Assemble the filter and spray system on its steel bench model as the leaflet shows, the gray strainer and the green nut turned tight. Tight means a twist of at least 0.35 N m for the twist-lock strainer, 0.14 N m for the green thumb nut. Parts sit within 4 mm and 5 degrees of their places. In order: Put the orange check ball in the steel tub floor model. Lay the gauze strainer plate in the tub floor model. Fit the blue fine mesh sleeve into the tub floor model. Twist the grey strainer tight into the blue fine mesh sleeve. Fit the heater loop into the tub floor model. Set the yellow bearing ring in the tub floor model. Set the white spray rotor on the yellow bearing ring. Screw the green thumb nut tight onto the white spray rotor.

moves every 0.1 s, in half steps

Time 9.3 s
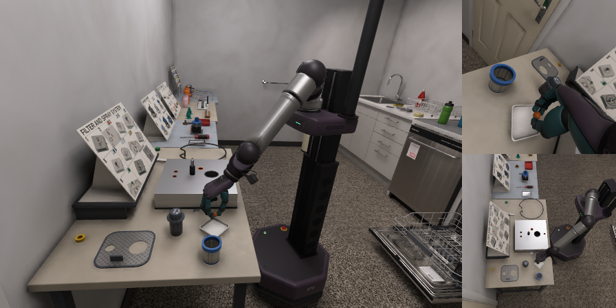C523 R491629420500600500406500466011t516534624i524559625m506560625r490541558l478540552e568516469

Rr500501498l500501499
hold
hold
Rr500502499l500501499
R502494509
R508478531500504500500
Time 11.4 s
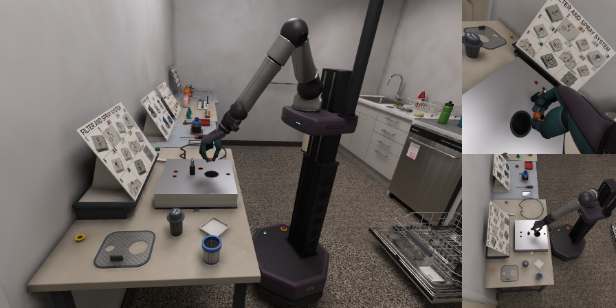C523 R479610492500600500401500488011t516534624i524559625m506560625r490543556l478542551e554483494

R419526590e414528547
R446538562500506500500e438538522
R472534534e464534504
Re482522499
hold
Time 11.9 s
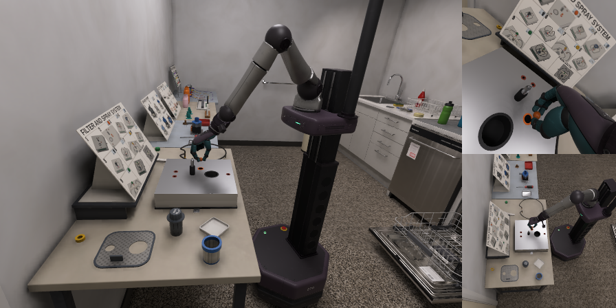C523 R470616502501600500400501491011t516534624i524559625m506560625r490543556l478542551e542488500

hold
hold
hold
R501514502499500502500
R501528502
R501538502
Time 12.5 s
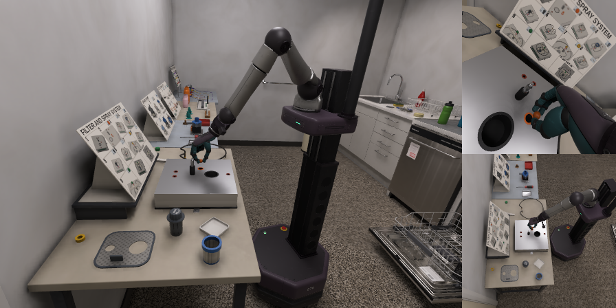C523 R470618502500600500400500491011t516534624i524559625m506560625r490543556l478542551e541491498

R499538502
R501536502
R499530502
R501520502
hold
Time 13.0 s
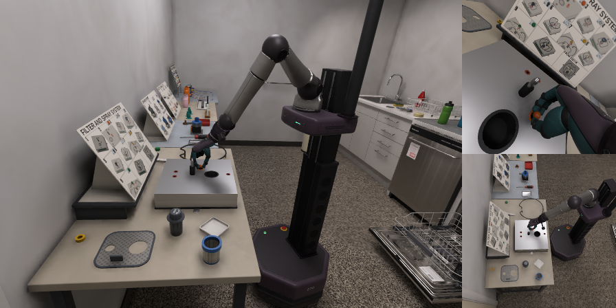C523 R469625502500600500400500491011t516534624i524559625m506560625r490543556l478542551e539497495

hold
hold
hold
Rt500505499i499498500m500497499
Rt501500500i500499500m500499500
Rt500498500i500502500m500502500
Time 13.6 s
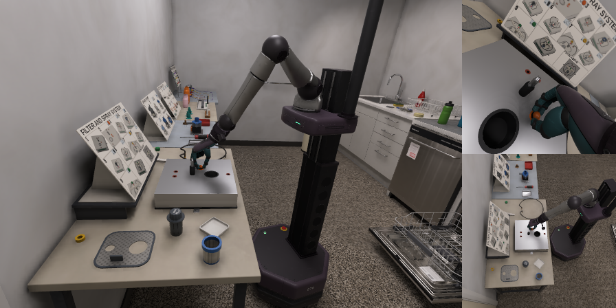C523 R470625502500600500400500491012t516533624i524559626m506560625r490543556l478542551e539497495

Rt500496500i500504500m500504500
Ri500504500m500504500
Ri500504500m500503500r500499501l500500501
Rm500502500r500498504l500498503
Rt500499500i500502500l501497504
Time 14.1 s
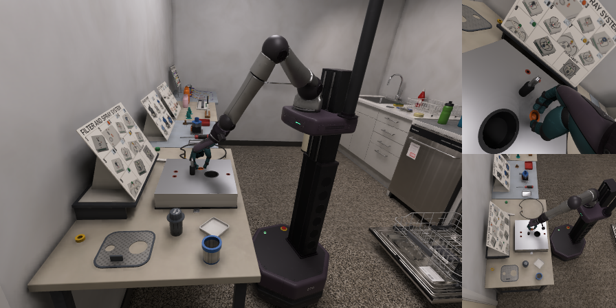C523 R470625502500600500400500491021t516529624i524565625m506565625r490542558l478541553e539497495

R501492502r500499506l501499503
R501478502l501498503
R501456502l501498503
R501432502t499499500r500500502
R501414502r500500502l500500502
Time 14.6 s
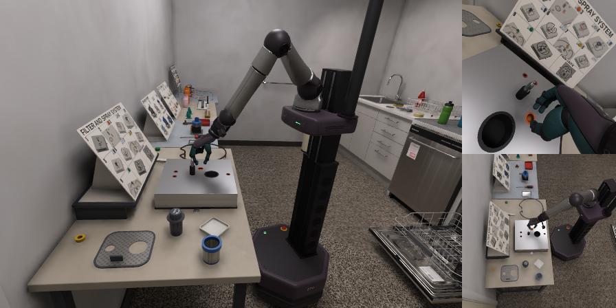C523 R470618502500600500400500491022t515528624i524566625m506566625r490541564l479538557e541492497

R501404502
R501404504r500500502
R501406502l500501501
R501424502r500499501
R501452502
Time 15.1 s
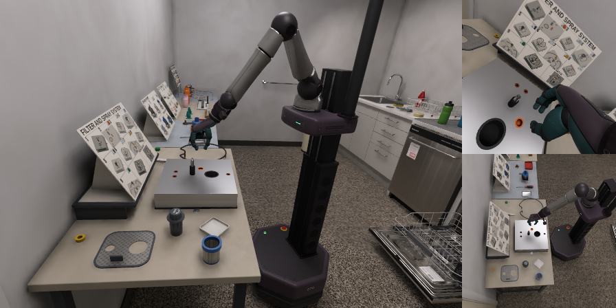C523 R470602502499600500400499491023t515528624i524566625m506566625r491541566l479539559e547477507

Rl500500501
hold
hold
hold
B501502499
B505508496
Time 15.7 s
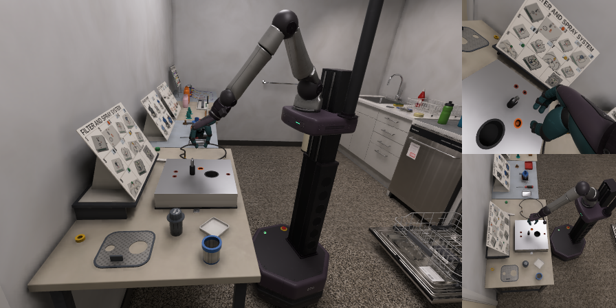C523 R469599502500600500400500491023t515528624i524566625m506566625r490540566l478539560e548475509

B511517492
B516526488
B521534485
B526541481
B530547478
